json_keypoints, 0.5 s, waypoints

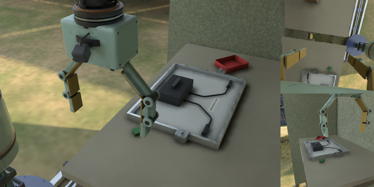R 4 -672 235, 0 0 -100, 0 100 0, 176. Base. Camera -387 -971 635, 73 40 -56, 48 -88 -1
{"arm": {"points": [4.7, -672.1, 354.8, 4.4, -770.2, 234.9, 4.4, -574.3, 234.8]}, "base": [0.0, 0.0, 0.000]}

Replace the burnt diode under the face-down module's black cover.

{"arm": {"points": [3.8, -672.2, 354.6, 3.9, -770.3, 234.7, 3.9, -574.3, 234.6]}, "base": [23.6, 0.0, -0.002]}
